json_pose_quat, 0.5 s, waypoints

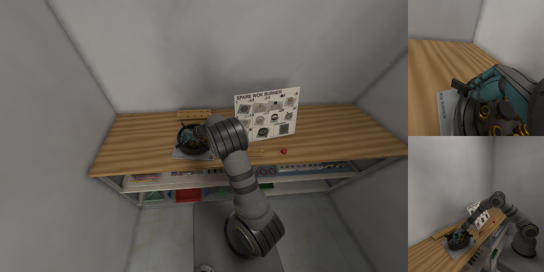R 500 237 80, -22 45 -87, 83 55 8, 0, tips 11 33 104, 19 45 106, 4 46 105. Base. Camera 17 153 694, 65 -5 -76, -7 -100 0
{"arm": {"position": [0.500, 0.237, 0.080], "rotation": [0.207, -0.448, -0.856, -0.154], "gripper": 0.000, "thumb": [0.011, 0.033, 0.104], "index": [0.019, 0.045, 0.106], "middle": [0.004, 0.046, 0.105]}, "base": [0.000, 0.000, 0.000]}

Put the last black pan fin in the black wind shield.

{"arm": {"position": [0.500, 0.237, 0.079], "gripper": 0.006, "thumb": [0.011, 0.029, 0.105], "index": [0.018, 0.049, 0.106], "middle": [0.004, 0.050, 0.106]}}
